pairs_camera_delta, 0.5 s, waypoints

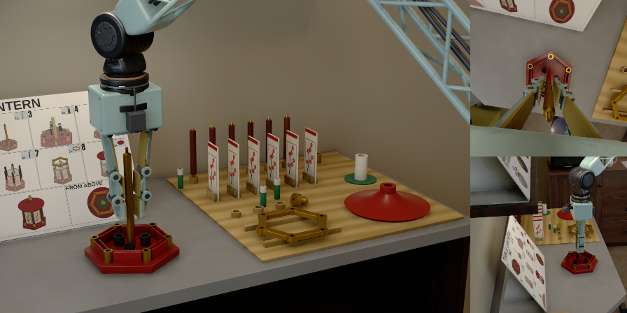R -204 97 1519, -1 94 34, 88 -15 44, 24. Camera 675, 0 -95 -31

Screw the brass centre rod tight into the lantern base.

position x=-1 y=+0 z=+0 rotation rx=+0.4 ry=-45.3 rz=-16.1
